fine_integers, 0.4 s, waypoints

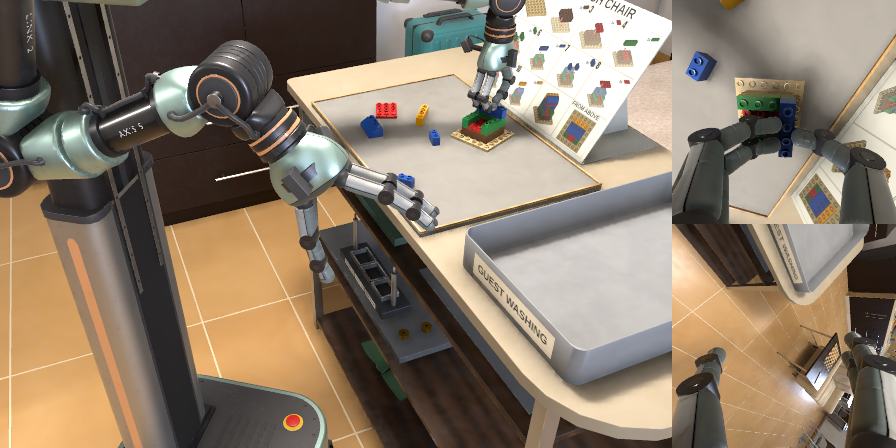R 419 -241 243, 63 -1 -77, 77 9 63, 126, tips 0 -75 146, 12 74 147, -12 74 147. L 508 486 70, 0 1 -100, 51 86 0, 9, tips 0 16 130, 12 -11 131, -12 -10 131. Base. Camera 551 -833 712, -23 78 -59, 96 26 -3
41854,-24076,24319,17332,18887,6117,12610,0,-7491,14558,1151,7367,14672,-1152,7368,14672,50803,48625,7022,-8359,-30225,-61,942,0,1600,12984,1152,-1058,13079,-1151,-1045,13075,0,0,0

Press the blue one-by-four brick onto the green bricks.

41808,-24135,24322,17336,18887,6129,12610,0,-7487,14559,1152,7361,14675,-1152,7361,14675,51479,47139,6942,-12626,-28693,-51,0,0,699,12384,1152,-458,12764,-1151,-455,12769,101,-13,-2
